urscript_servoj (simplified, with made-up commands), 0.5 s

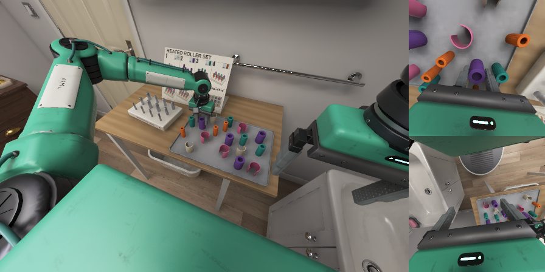R joints 118 34 -69 136 -48 96 -71, 270 -105 347, 0 1 -100, 0 100 1, 110. L joints 103 44 -116 103 95 -71 56, 584 231 67, 0 0 -100, 0 100 0, 37. Torso joints 613. Camera 126 30 559, 58 24 -77, 38 -92 0
right: servoj([2.0661, 0.5945, -1.2063, 2.3700, -0.8301, 1.6753, -1.2436])
right: rq_move(0)
left: servoj([1.7943, 0.7608, -2.0194, 1.7929, 1.6666, -1.2455, 0.9817])
left: rq_move(169)
set_torso([0.613])

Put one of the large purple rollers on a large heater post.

right: servoj([2.0672, 0.5930, -1.2060, 2.3677, -0.8292, 1.6763, -1.2437])
left: servoj([1.9578, 0.8296, -1.9616, 1.7750, 1.8044, -1.4203, 0.8784])
left: rq_move(180)
